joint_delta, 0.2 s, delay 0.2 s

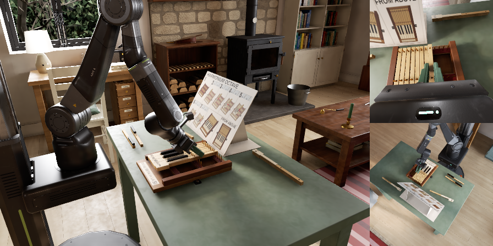R joints 39 41 110 111 26 39, 483 -195 59, 70 -4 -71, -5 -100 0, 11. Torso joints 431. Base. Camera 14 -1006 581, 42 82 -39, 89 -46 -3

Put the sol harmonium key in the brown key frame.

R502502500500502497515 B500500500
